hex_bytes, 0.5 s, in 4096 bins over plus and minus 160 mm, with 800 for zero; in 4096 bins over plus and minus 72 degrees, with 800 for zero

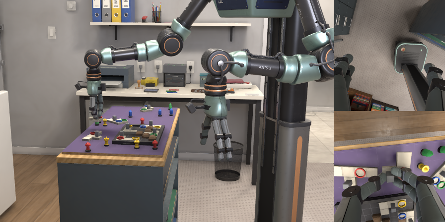R -292 379 1680, 1 100 9, 13 -9 99, 8, tips 0 -13 145, 12 11 147, -12 13 146. L 131 336 1087, 0 100 0, -30 0 96, 126, tips 0 75 145, 12 -74 147, -12 -74 147. Base. Camera 464, 0 21 98, 100 -1 0

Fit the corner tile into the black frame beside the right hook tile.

2B094E7D77DB81878DFFF8008008008008008008008008007FC8007FF800800800000800800800800800800800800800800800800
